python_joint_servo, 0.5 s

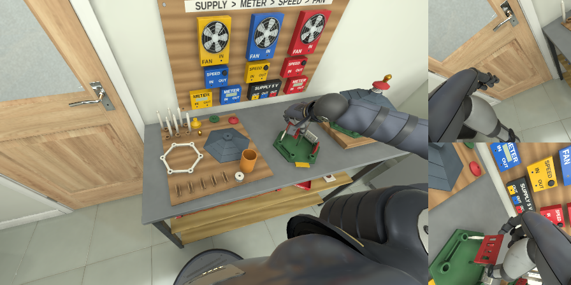R joints 105 104 -112 127 45 -63 26, 408 -511 167, 0 -42 -91, 100 1 0, 37, tips 14 11 125, 15 81 126, 6 43 68, -10 41 61, -22 40 55. L joints 93 88 -68 131 81 -82 44, 420 340 313, 0 0 -100, -100 0 0, 96, tips 15 12 123, 21 -106 124, 4 -106 125, -13 -107 122, -28 -104 102. Torso joints 714. Base. Camera 120 -32 602, 60 -27 -76, -41 -91 0
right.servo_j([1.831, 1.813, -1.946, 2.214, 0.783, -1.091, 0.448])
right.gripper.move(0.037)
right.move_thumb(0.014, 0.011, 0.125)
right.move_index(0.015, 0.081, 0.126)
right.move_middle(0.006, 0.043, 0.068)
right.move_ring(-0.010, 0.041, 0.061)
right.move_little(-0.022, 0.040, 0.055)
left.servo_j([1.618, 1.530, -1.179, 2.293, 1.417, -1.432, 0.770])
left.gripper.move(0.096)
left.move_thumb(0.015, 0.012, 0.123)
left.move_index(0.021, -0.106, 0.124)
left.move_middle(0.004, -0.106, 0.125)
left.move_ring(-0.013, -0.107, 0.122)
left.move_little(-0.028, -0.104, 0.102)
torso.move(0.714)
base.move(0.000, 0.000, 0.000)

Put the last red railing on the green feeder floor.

right.servo_j([1.750, 1.782, -2.155, 2.131, 0.533, -0.886, 0.644])
right.gripper.move(0.021)
right.move_thumb(0.014, 0.015, 0.125)
right.move_index(0.015, 0.077, 0.126)
right.move_middle(0.006, 0.043, 0.069)
right.move_ring(-0.011, 0.041, 0.060)
right.move_little(-0.020, 0.039, 0.056)
left.servo_j([1.620, 1.531, -1.178, 2.293, 1.419, -1.434, 0.769])
